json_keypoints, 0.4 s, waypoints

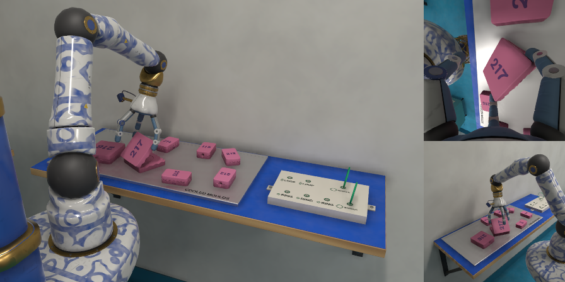R 432 82 94, -31 16 -94, 82 -45 -35, 117, tips 0 -64 148, 62 31 147, -59 31 148. Base. Camera -530 -577 584, 85 35 -40, 38 -92 0
{"arm": {"points": [469.4, 63.1, 206.2, 376.0, 113.0, 117.5, 488.4, 51.1, 69.9], "thumb": [0.0, -63.7, 148.4], "index": [61.6, 30.7, 147.3], "middle": [-59.2, 31.0, 148.0]}, "base": [0.0, 0.0, 0.000]}

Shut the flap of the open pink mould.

{"arm": {"points": [487.6, 51.5, 167.8, 400.7, 98.1, 76.2, 501.0, 42.5, 34.1], "thumb": [0.0, -63.9, 148.1], "index": [50.5, 28.8, 148.6], "middle": [-51.4, 29.5, 149.2]}, "base": [-0.1, -0.1, 0.000]}
